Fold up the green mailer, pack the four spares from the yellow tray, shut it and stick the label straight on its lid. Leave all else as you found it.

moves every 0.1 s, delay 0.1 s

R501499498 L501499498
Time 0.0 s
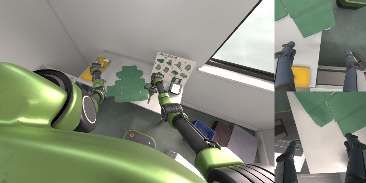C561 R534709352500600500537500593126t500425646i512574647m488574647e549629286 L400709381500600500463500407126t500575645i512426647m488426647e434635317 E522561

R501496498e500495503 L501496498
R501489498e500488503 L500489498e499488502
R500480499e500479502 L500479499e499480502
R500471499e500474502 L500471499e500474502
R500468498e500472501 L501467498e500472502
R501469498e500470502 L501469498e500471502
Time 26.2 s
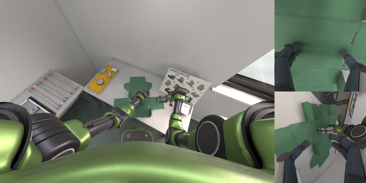C562 R552707334423564502436423501060t500461645i512538646m488538646e557654252 L496743340501600501400501497111t500565644i512437646m488437646e469644280 E500562

R499500502
hold
Li500501501
R499500501 Lm500501501
Lt500496501
hold
L495512503500501501500
L493512511501503501500
L490512520501505501500
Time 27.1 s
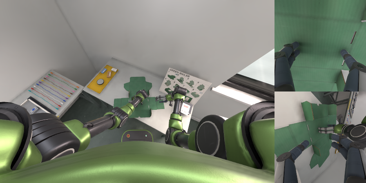C562 R552707334423564502436423501060t500461645i512538646m488538646e557654252 L496743340501600500400501497111t500565645i512436646m488436646e469644280 E500562

L488512526502506501500
L487512529502506500500t500497502i500504502
L486512528502506500500m500504501
L488512521i500506502m500505501
L491512510500501500500m500506501
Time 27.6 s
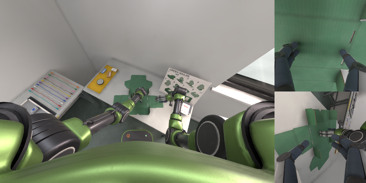C562 R552707334423564502436423501060t500461645i512538646m488538646e556654252 L493743350500600502400500504112t500563646i512434646m488434646e471639288 E500562

L494512500500499500500t500499501i500507503m500506502
L496512493499497500500i500508503m500506502
L496512492m500507502
L496512492500496500500t500498500i500505501m500505501
Lt500494501i500506501m500506501
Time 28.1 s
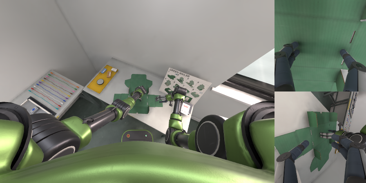C562 R552707334423564502436423501060t500461645i512538646m488538646e556654252 L492742352500600501400500505111t500564646i512435647m488436647e473637291 E500562

Lt500490502i500509502m500508502
Lt500490502m500508502
Lt500492501i500507501m500507501
Lt500495501i500505501m500505501
L491512490499497501500t500496501m500504501
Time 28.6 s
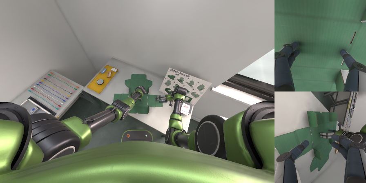C562 R552707334423564501436423501060t500461645i512538646m488538646e556654252 L492743352500600502400500503111t500563645i512435646m488436646e472638290 E500562

L486512485499494501500t500497501
L486512484t500498501i500504501m500503501
L490512487499496500500
L493511490t500500501m500505501
Li500505502
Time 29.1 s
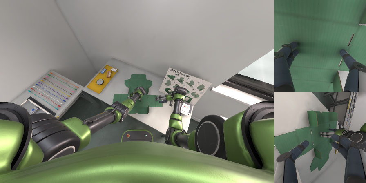C562 R552708333423564501436423501060t500461645i512538646m488538646e556654251 L491743350500600502400500500113t500563645i512433645m488433646e470640287 E500562

Lm500505501
hold
Lm500504501
Lt500501500
hold
L491512488
L486512483498496499500
L486512482
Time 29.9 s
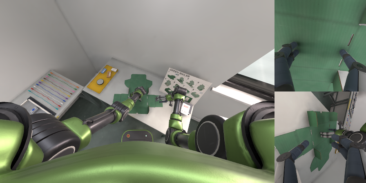C562 R552708333423564501436423501060t500461645i512538646m488538646e556654251 L491743350499600502400499500112t500563646i512432645m488434646e471639287 E500562

L490511487499498500500
L495511492499500500500
hold
hold
hold
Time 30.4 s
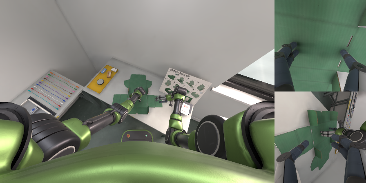C562 R552707334423564501436423501060t500461645i512538646m488538646e556654251 L490743348500600502400500497114t500565645i512432645m488434645e469641286 E500562

hold
R501501501
R510511509500500497500
R521522519500500495500
R530531527500500492500
R534536530500501491500
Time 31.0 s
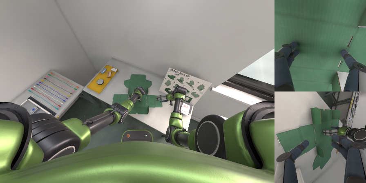C562 R556711337425566501434425501060t500461645i512538646m488538646e557654254 L490743349500600502400500497114t500565645i512432645m488434645e469641286 E500562

R534540529500501491500
R530544526500501492500
R521547519500501494500
R512548511
R504541504500500497500
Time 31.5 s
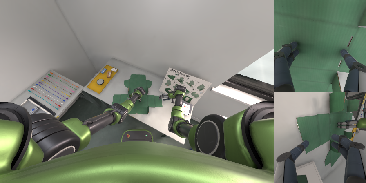C562 R567728347432573502427432502060t500461645i512538646m488538646e563651268 L489743348500600502400500497114t500565645i512433645m488435645e469641285 E500562

R500531501
R498519500
hold
R498504499
hold
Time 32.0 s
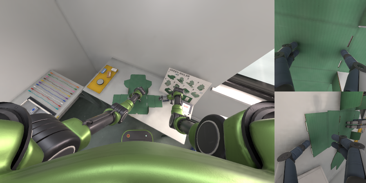C562 R568738348433574502426433502056t500464645i512538646m488538646e565649274 L490743348500600502400500497114t500565645i512433645m488435645e469641286 E500562

Rt500495501
hold
Rt500493501
R493501499
R489501500t500492501
R485501500t500491501
R483499499
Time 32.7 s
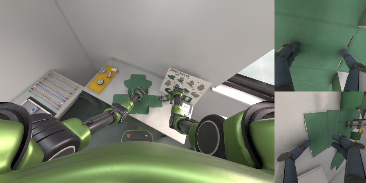C562 R567738348434575502425434502057t500463645i512538646m488538646e564650273 L490743348500600502400500497114t500565645i512433645m488435645e469641286 E500562

R486490499500500503500t500492501
R490480498500500504500t500492501
R489470499500500506500t500495501
R485462500500500508500t500500501
R474460500500500509500t500505500
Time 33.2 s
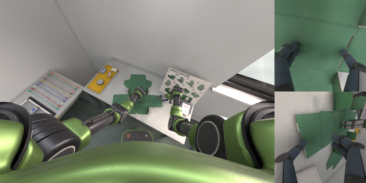C562 R563732348432573502427431502069t500451646i512538646m488538646e563651270 L489743348500600502400500497114t500565645i512433645m488435645e469641285 E500562

R461463501500500511500t500509500
R448472501500500512500t500514500
R438484500500499514500t500518500
R433500500500499515500t500521500
R437512499500499515500t500514501
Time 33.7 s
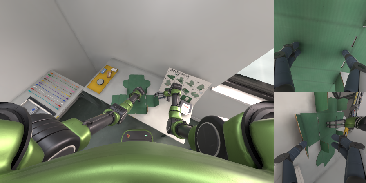C562 R550718350425566503434425501057t500463644i512538646m488538646e560652267 L489743349502600502400502497114t500569644i512437646m488438646e468642286 E500562

R468501499499500509500
R504483498499500502500t500493502
R535476498500500498500t500491502
R554482498500500497500t500492501
R564495498t500494500
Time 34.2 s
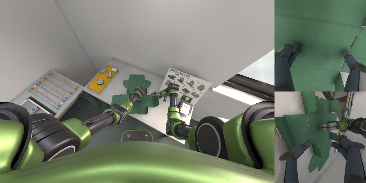C562 R545715348420560502440420501054t500466646i512538646m488538646e559652265 L489743348501600501400501497114t500568644i512436646m488437646e469642285 E500562

R566508499
R558527498t500498499
R546540499
R528536498500500499500t500499500
R514523499
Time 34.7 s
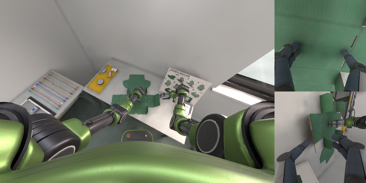C562 R567722348420561502439420502059t500461645i512538646m488538646e566650271 L489743348501600501400501497114t500568644i512436646m488438646e468642285 E500562

hold
R501503500
hold
hold
R482513502
R464524503500499500500
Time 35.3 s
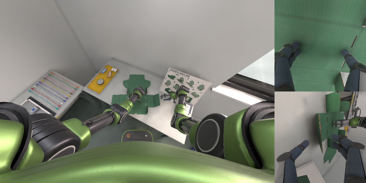C562 R569726348421561502439421501060t500461646i512538646m488538646e568649273 L489743348501600501400501497114t500568644i512437646m488438646e469642285 E500562

R448529503500499501500
R444522502500499502500
R451500501500500504500
R460477501500500505500
R464458501500500506500
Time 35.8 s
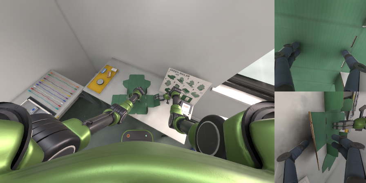C562 R553733349420560501440420501060t500461646i512538646m488538646e564650274 L489743348501600501400501497114t500568644i512437646m488438646e469642285 E500562

R462450501500500507500
R454451500500500508500
R451454499500500508500t500502500
R464453489500500507500
R480453476500499505500
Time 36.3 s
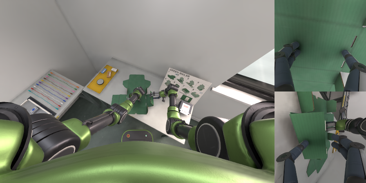C562 R537716349416554502446416501061t500459646i512538646m488538646e559652266 L489743348501600501400501497114t500568644i512437646m488438646e468642285 E500562

R490461461500496504500t500502499
R490473450500493503500
R485490443499490503500t500501500
R481503440498489503500
R478515441496490503500t500499500
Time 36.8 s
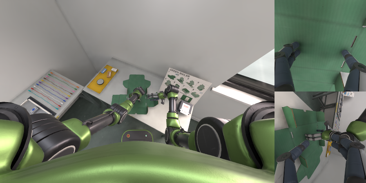C562 R530703335413550497450413498058t500462645i512538646m488538646e556654252 L489743348501600501400501497114t500568644i512437646m488438646e469642285 E500562

R477524443493492503500t500499500
R478533447490496502500
R480540452488500502500
R483547461488502501500
R487552471489503500500
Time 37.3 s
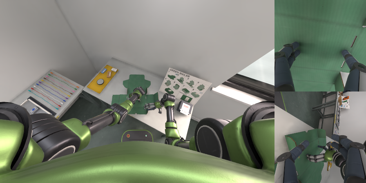C562 R522711313412546485453412502059t500461645i512538646m488538646e554654238 L489743348501600501400501497114t500568644i512437646m488438646e469642285 E500562

R492555483492502500500
R496553493
R498539499
hold
R500509500
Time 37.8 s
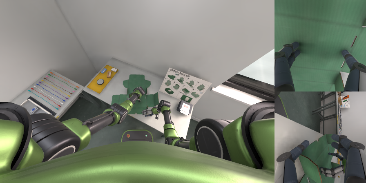C562 R518731305412543482454412512059t500461645i512538646m488538646e555654240 L489743348501600501400501497114t500568644i512437646m488438646e469642285 E500562

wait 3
R500500501
hold
hold
R500501501
hold
hold
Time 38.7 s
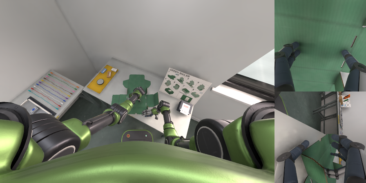C562 R518733305412544482454412512059t500461645i512538646m488538646e555654241 L489743348501600501400501497114t500568644i512437646m488438646e469642285 E500562

hold
R500501510
R500500517
R501494519500501500500
R501486516
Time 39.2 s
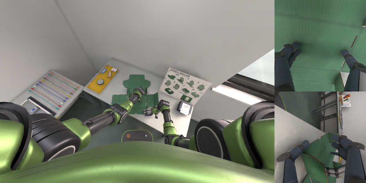C562 R518733308412544483454412512059t500461645i512538646m488538646e555654243 L489743348501600501400501497114t500568644i512437646m488438646e469642285 E500562

R501476515502503501500
R501469519505505503500
R502466526507507504500
R503466532508508504500
R503470538508508504500
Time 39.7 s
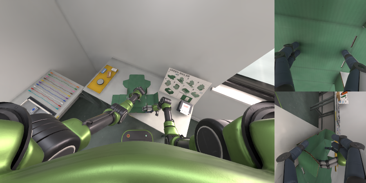C562 R519724315410542489457411511060t500460645i512538646m488538646e555654243 L489743349501600502400501497114t500568644i512437646m488438646e469642286 E500562

R503476542509508504500
R503484545509508505500
R503490546508508505500t500499501
R503496546508507505500t500497501
R503499542507507505500
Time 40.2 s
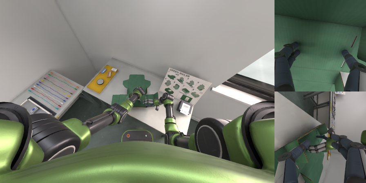C562 R520716330407537503463407507056t500464645i512538646m488538646e555654247 L489743349501600502400501497114t500568644i512437646m488438646e469642286 E500562

R506492530506505510500t500495500
R509482518505503516500t500494500
R512476518505504519500
R512477528504506517500
R511484545503510512500t500499500
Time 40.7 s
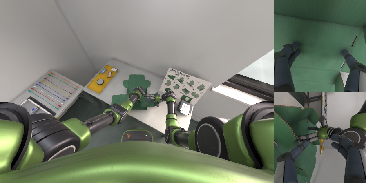C562 R522710341403521511479402502061t500459646i512538646m488538646e557654254 L489743348501600501400501497114t500568644i512437646m488438646e469642285 E500562

R510492558502514506500t500502500
R509498566501516501500
R507501570500517498500
R505503571502516495500
R502506568505513492500
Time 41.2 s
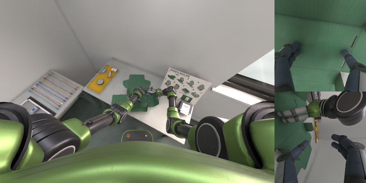C562 R526707364405515529486401503060t500460646i512538646m488538646e560652268 L489743348501600501400501497114t500568644i512437646m488438646e469642285 E500562

R498509558509508487500
R494512546512503483500
R491514532514498481500
R489515522515495480500
R489516516515494480500
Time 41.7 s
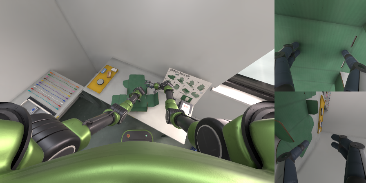C562 R525712384411526538468406491060t500461646i512538646m488538646e559647282 L489743348501600501400501497114t500568644i512437646m488438646e469642285 E500562

R489516512515493480500
R489517510514492480500
R489519510514492480500
R490526509514492481500
R491534508513493482500
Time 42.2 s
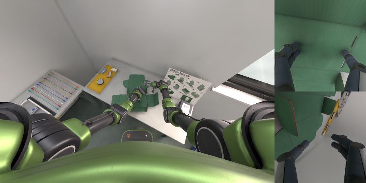C562 R521719389417542536447421469060t500461646i512538646m488538646e556646284 L489743348501600501400501497114t500568644i512437646m488438646e469642285 E500562

R493542504510495487500
R496546500
R499539492503499498500
R501525484502500502500
R501509481
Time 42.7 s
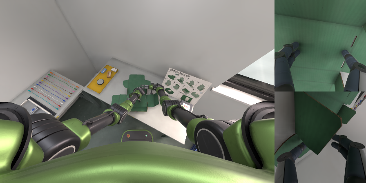C562 R518734389420548536440432457060t500461646i512538646m488538646e554641294 L489743348501600501400501497114t500568644i512436646m488438646e469642285 E500562

R500494484499500500500
R500480486496500499500
R501470485492499502500
R502465480488499506500
R503464474486498509500
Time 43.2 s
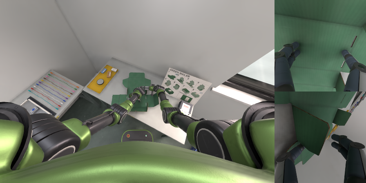C562 R519729383419548534441430459062t500458646i512538646m488538646e554646284 L489743348501600501400501497114t500568644i512436646m488438646e469642285 E500562

R503468468485497510500t500504499
R502473463484497511500
R502480459484497512500t500504499
R502487458484497512500t500503500
R502494457485498511500
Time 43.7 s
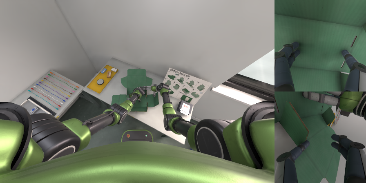C562 R520717371412542523452417472057t500463645i512538646m488538646e556650273 L489743348501600501400501497114t500568644i512436646m488438646e469642285 E500562

R502499458487498510500t500499501
R501506464489498509500t500497501
R501513472t500495501
R500513482495499504500t500494501
R500511489
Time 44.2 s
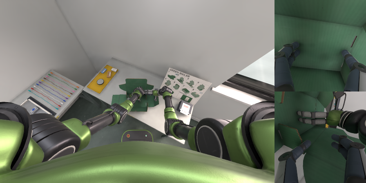C562 R520717358408535516462409483054t500466645i512538646m488538646e557652266 L489743348501600501400501497114t500568644i512436646m488438646e469642285 E500562

Rt500491500
Rt500488500
Rt500486501
Rt500484501
Rt500482501
Rt500481501 L498506496500501501500i500501501m500499501
Rt500480500 L498492496501501498500t500500502i500497501m500496501
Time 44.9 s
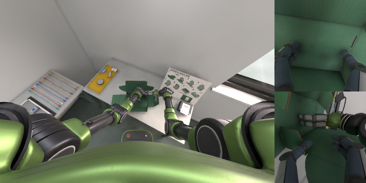C562 R521718357408535515463409483052t500469645i512538646m488538646e557652265 L489743348501600501400501497114t500568644i512436646m488438646e469642285 E500562

Rt500478500 L498477496501502495500t500505502i500492501m500491501
Rt500477500 L498460496502502492500t500504501i500492500m500491500
Rt500475500 L499443495504500489500t500506500i500493500m500493500
Rt500473500 L499438490506496488500
Rt500473499 L500445485508490489500
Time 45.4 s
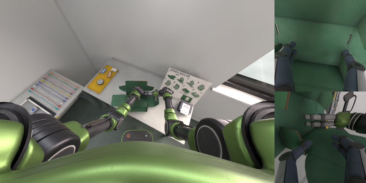C562 R520718356408535515463409484052t500468645i512538646m488538646e557652264 L489733347508600503400508499126t500572646i512428647m488427647e462648274 E500562

Rt500472499 L502458481508484490500
Rt500472499 L503472479509479492500
Rt500471498 L503481480509477493500
L503487481509476494500
Rt500470498 L502489483508475494500
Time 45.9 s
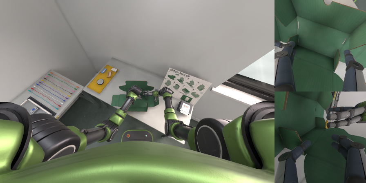C562 R521717357408535515463409483055t500465645i512538646m488538646e557652265 L490717341518597518404522481126t500575646i512426647m488426647e454653260 E500562

Rt500469498 L501489484508475494500
Rt500469498 L500489486508475494500
Rt500468497 L498488487508476495500
Rt500468497 L497488489508476494500
Rt500468497 L495488490508476494500
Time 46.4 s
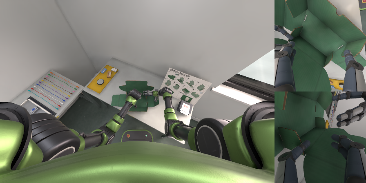C562 R521717357408535515463409483056t500464645i512538646m488538646e557652265 L491713336517592535418533454126t500575646i512426647m488426647e449654252 E500562

Rt500467497 L494488491507475493500
L491490492505476491500
Rt500466496 L489493492503477489500
Rt500466496 L486498493501478486500
Rt500466496 L485503494498480483500
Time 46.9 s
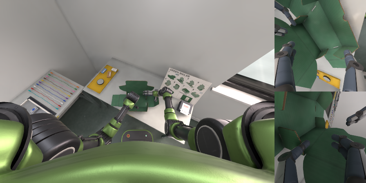C562 R521717357408535515463409483057t500463646i512538646m488538646e557652265 L488708332512587548440545434126t500575646i512426647m488426647e445654245 E500562

L484508495496482481500
L484512495495485479500
Rt500466496 L484515495494486478500
L484516494494487478500
L484518494493487478500
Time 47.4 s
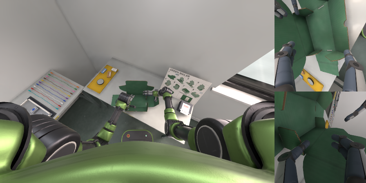C562 R521717357408535516463409483057t500463646i512538646m488538646e557652265 L482711329522585548470553421126t500575646i512426647m488426647e442654237 E500562

L485519493493487478500
L485521493493487478500
L485522492494487477500
L484523492494487477500
L485524493494487478500
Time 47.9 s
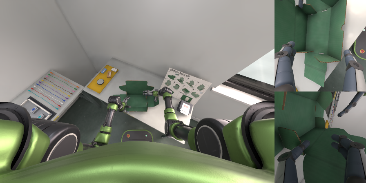C562 R521717357408535516462409483058t500463646i512538646m488538646e557652265 L476718326539580546501550413126t500575646i512426647m488426647e443654232 E500562

L486527497496488478500
L488527504498490481500
L492519517497493486500
L496509528493497493500
L500497537486500497500
